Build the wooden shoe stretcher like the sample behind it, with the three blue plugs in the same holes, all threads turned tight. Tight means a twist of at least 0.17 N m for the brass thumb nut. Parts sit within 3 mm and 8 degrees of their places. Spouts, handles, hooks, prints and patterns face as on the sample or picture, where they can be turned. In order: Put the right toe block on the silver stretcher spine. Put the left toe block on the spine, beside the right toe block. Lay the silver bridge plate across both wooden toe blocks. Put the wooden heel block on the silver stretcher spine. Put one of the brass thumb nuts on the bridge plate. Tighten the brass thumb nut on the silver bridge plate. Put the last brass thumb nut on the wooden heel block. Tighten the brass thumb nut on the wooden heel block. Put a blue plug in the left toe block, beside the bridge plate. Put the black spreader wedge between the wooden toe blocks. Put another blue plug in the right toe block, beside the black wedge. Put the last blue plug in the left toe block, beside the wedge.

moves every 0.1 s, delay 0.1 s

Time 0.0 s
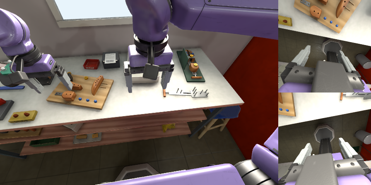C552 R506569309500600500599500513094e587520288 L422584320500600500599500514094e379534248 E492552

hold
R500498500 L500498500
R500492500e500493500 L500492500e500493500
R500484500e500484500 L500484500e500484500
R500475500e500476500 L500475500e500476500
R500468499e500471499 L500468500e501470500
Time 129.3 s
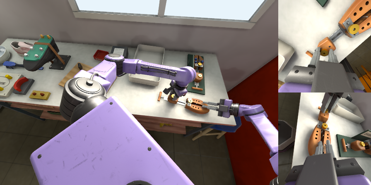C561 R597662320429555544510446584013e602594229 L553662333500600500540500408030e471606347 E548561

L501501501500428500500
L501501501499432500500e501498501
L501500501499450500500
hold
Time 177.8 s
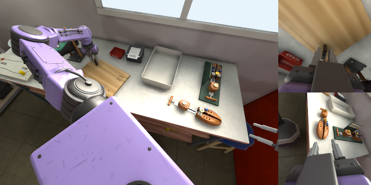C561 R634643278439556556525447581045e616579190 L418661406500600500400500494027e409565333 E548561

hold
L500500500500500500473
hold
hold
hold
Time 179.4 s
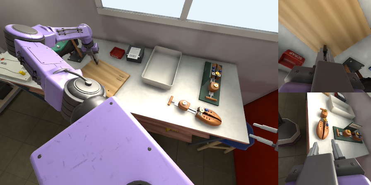C561 R634643278439556556525447581045e616579190 L421656404500600500400500490012e408562331 E548561

L557471468500491500500
L560477467499491500500
L562481466499490500500
L563484465499490500500
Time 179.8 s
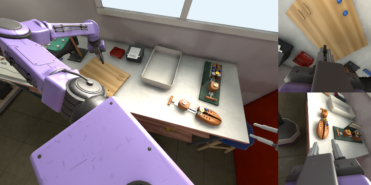C561 R634643278439556556525447581045e616579190 L438646395500600501402500481012e405556326 E548561

L564486464500490500500e504496504
L564487464500490500500e507497508
L564489464500490499500
L563491464499491499500
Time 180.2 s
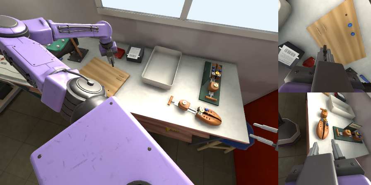C561 R634643278439556556525447581045e616579190 L458642384499600500405499470012e406554327 E548561

L564492465499491499500
L564493465499490500500
L564493465500490500500
L564494464500490500500
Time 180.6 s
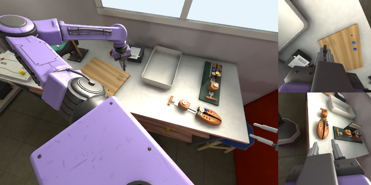C561 R634643278439556556525447581045e616579190 L478639373500600500408499460012e410558332 E548561

L564495464500490500500
L564495464500490499500
L564496465500490499500
L564496465500490500500e550541528
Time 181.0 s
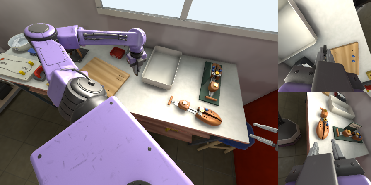C561 R634643278439556556525447581045e616579190 L498637361499600499413499451012e418570342 E548561

L565497465500490500500
L565498465501490500500
L565499464501490500500
L564499464501490500500
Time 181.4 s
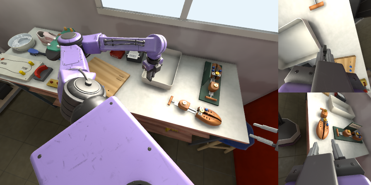C561 R634643278439556556525447581045e616579190 L519637350499600499419499441012e435582350 E548561

L564499464500490499500e570520508
L564500464500490499500e570517503
L564501464500491499500e571514498
L564502464500491500500e571511493
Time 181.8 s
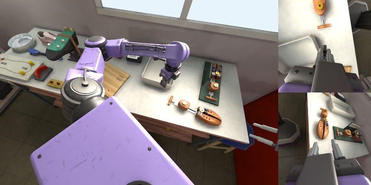C561 R634643278439556556525447581045e616579190 L539637339499600500426499433012e457589354 E548561

L564503464500490499500e569506489
L564503464500490499500e569505483
L564504464500490499500e566503479
L564506465500490499500e565503473
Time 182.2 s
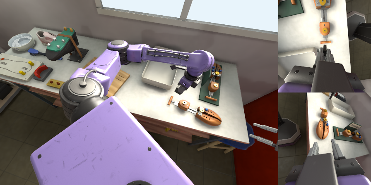C561 R634643278439556556525447581045e616579190 L560637328499600500433499426012e480592351 E548561

L564507465500490499500e563502468
L564509465500490499500e562501462
L563511465500490499500e557500458
L561514466500490499500e554500453
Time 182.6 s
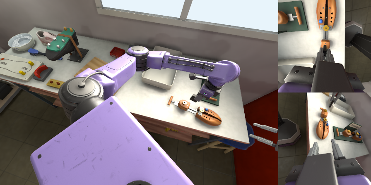C561 R634643278439556556525447581045e616579190 L580639317499600500441499419012e501592341 E548561

L557518468500490499500e549499450
L545520475500491499500e538500456
L532520483500493499500e525503465
L517515491e513503480
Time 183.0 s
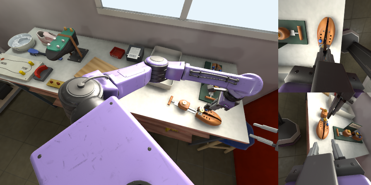C561 R634643278439556556525447581045e616579190 L598644306499600500450499413012e517592326 E548561

hold
L502505500500499499500
hold
hold
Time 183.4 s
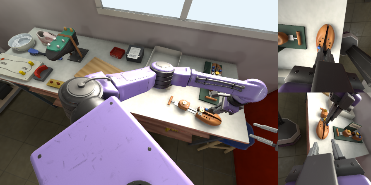C561 R634643278439556556525447581045e616579190 L603648304500600500454500411012e521592321 E548561

hold
L499509500
L499517499
L499519499
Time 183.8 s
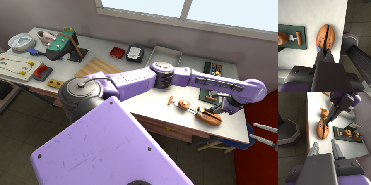C561 R634643278439556556525447581045e616579190 L603649304500600500454500411012e521592321 E548561

L500514500
L500509500
L500506500
L499506500
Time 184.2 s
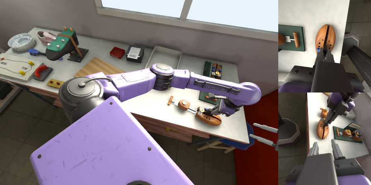C561 R634643278439556556525447581045e616579190 L603654304500600500454500411012e521594320 E548561

L499505500
hold
L500502500
hold
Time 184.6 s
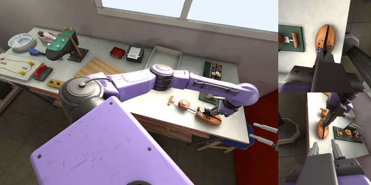C561 R634643278439556556525447581045e616579190 L603655304500600500454500411012e520595320 E548561

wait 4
L499499500
L499499499
hold
hold
L499505500
L499510500e499507496
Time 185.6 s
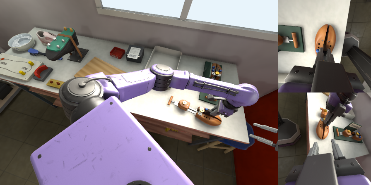C561 R634643278439556556525447581045e616579190 L603656304500600500454500411012e520595320 E548561

L499514500
L499516500
L500516500
L499516500
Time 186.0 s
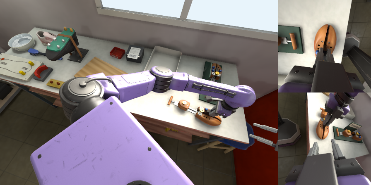C561 R634643278439556556525447581045e616579190 L602659304500600500454500411012e520597319 E548561

L499515500
L499512500
L499508500
hold
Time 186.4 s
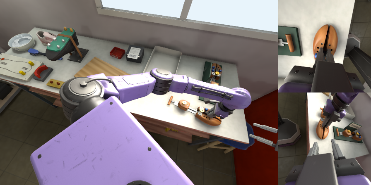C561 R634643278439556556525447581045e616579190 L602664304500600500454500411012e520598318 E548561

hold
hold
L500501500500500500510
L500501500500500500506
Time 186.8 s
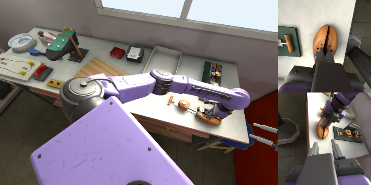C561 R634643278439556556525447581045e616579190 L602665304500600500454500411012e520598317 E548561

hold
hold
L500494500
L500484500
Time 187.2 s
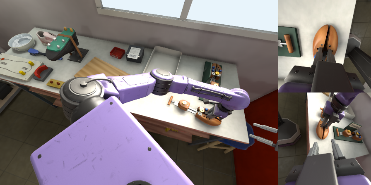C561 R634643278439556556525447581045e616579190 L603665304500600500454500411018e520599317 E548561

L492474502500498500500e493496515
L480466506500496500500e483496529
L463466512500492500500e469498543
L448470516500489500500e458498551
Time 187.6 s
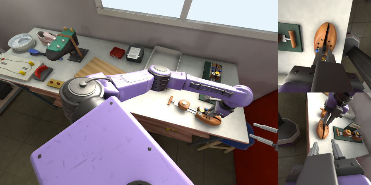C561 R634643278439556556525446581045e616579191 L599657305500600500456500410018e518597321 E548561

L437476519499487501500e449498552
L431482521499486501500e443497549
L428486521499485501500e440495544
L427490521500485501500e437493539
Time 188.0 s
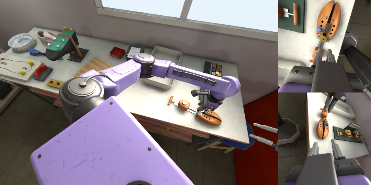C561 R634643278439556556525447581045e616579190 L581650310501600500469500405018e504597337 E548561

L427492521500485502512e435491534
L427493521500485502500e433491528
L427494521499485502500e431489523
L427495521499485501500e428487517
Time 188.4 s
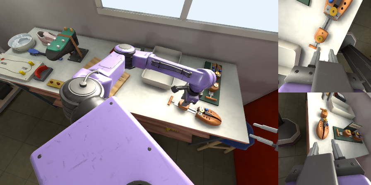C561 R634643278439556556525447581045e616579190 L558647317501600500484501401030e483594349 E548561

L427496521499484501500e425486511
L427497521500484501500
L427498521500484501500
L427498521500485501500
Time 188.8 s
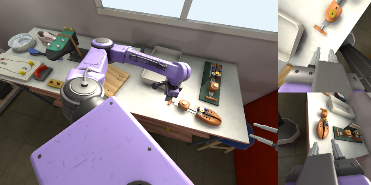C561 R634643278439556556525447581045e616579190 L536645324501600500501500400030e460590354 E548561

L428499521499485501500
L428499521500485501500
L428500521500485501500
L427501521500485501500
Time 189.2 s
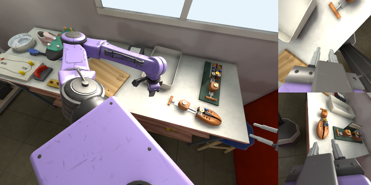C561 R634643278439556556525447581045e616579190 L513645331501600500518500402030e435581350 E548561

L427502521500485501500
L428503521500485501500e441452448
L429504521500485501500
L429505521500485501500
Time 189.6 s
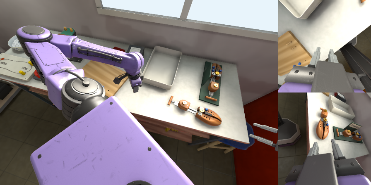C561 R634643278439556556525447581045e616579190 L490646338500600500534500406030e413567337 E548561

L429505521500485500500
L429506521500485500500
L429508521500485500500
L429510521500485500500
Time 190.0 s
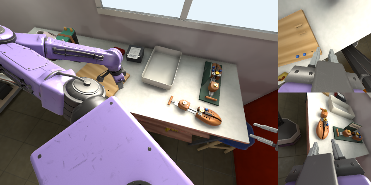C561 R634643278439556556525447581045e616579190 L468648344500600500549500413030e400554318 E548561

L430513521500485501500
L433517520500485501500
L442520517500486501500
L457522513500488500500
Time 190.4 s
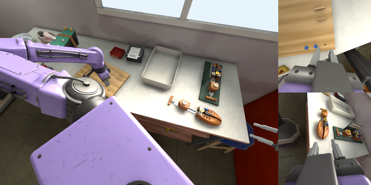C561 R634643278439556556525447581045e616579190 L446652351500600500562500422030e396549305 E548561

L473519508500491500500
L486513504
hold
hold
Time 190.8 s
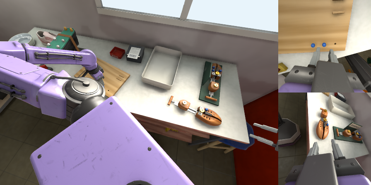C561 R634643278439556556525447581045e616579190 L437658354500600499569499428030e396550303 E548561

hold
hold
L501515500
L501528500
L501534500
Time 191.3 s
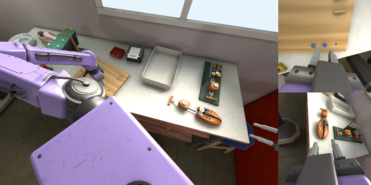C561 R634643278439556556525446581045e616579190 L437660354500600499570500428030e395550304 E548561

L500529500
L500519500
hold
L500504499
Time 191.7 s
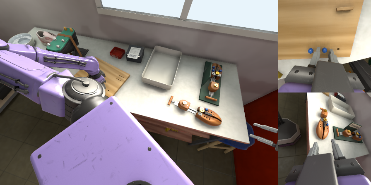C561 R634643278439556556525447581045e616579190 L437669354500600499570499428030e397554310 E548561

hold
hold
L500500500500499500469
hold
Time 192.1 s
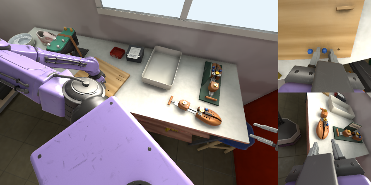C561 R634643278439556556525447581045e616579190 L437669354500600500570500428030e397555311 E548561

hold
hold
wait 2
L500495500
L500489500
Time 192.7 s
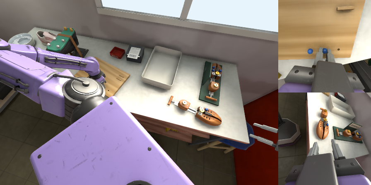C561 R634643278439556556525447581045e616579190 L437669354500600499570500429015e397555311 E548561

L500482500
L502476500
L511468502
L524461503500498500500
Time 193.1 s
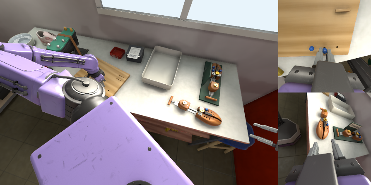C561 R634643278439556556525447581045e616579190 L437663354500600500570500429015e396553308 E548561

L541461505500497500500
L555465505500496500500
L565471503500497500500
L571477500500497500500
